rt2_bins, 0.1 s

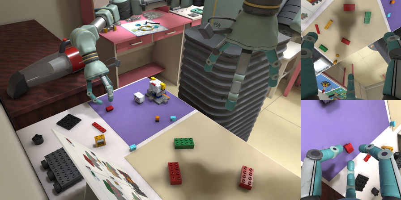R 596 -114 51, -6 54 -84, 82 51 27, 40, tips 0 -28 147, 24 14 147, -24 14 147. L 471 324 321, 0 0 -100, 0 -100 0, 142, tips 0 82 147, 71 -41 147, -71 -41 147. Base. Camera 860 542 577, -47 -64 -61, -82 57 2

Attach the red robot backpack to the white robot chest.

0 128 130 125 128 128 130 183 128 128 128 128 128 128 128 128 128 128 128 128 128 128 128 0 128 128 128 128 128 128 128 128 128 128 128 128
